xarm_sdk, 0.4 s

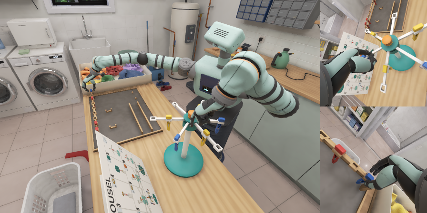R 584 -660 101, 0 0 -100, 91 -42 0, 26, tips 13 20 105, 17 58 106, 4 59 105. L 585 170 306, -16 27 -95, -49 82 31, 0, tips 28 -65 79, 24 -92 102, 4 -34 54. Base. Camera 954 281 647, -61 -52 -60, -66 75 2
right.set_servo_cartesian([583.8, -659.8, 100.8, -180.0, 0.0, 65.4])
right.set_gripper_position(273)
right.move_thumb(13.0, 20.1, 104.7)
right.move_index(17.4, 58.4, 105.5)
right.move_middle(3.5, 58.8, 105.4)
left.set_servo_cartesian([584.7, 170.5, 306.0, 161.9, 0.0, -149.3])
left.set_gripper_position(0)
left.move_thumb(27.8, -65.2, 79.1)
left.move_index(24.5, -92.2, 102.2)
left.move_middle(4.3, -33.8, 53.9)
base.move(0.0, 0.0, 0.0)

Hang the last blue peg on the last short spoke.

right.set_servo_cartesian([584.3, -658.7, 98.6, -180.0, -0.1, 65.4])
right.set_gripper_position(116)
right.move_thumb(13.1, 27.4, 104.7)
right.move_index(17.4, 49.0, 105.6)
right.move_middle(3.5, 50.9, 105.4)
left.set_servo_cartesian([584.6, 170.7, 306.0, 161.9, 0.0, -149.3])
left.move_thumb(28.3, -65.5, 80.0)
left.move_index(24.3, -92.3, 101.6)
left.move_middle(4.2, -33.4, 54.7)
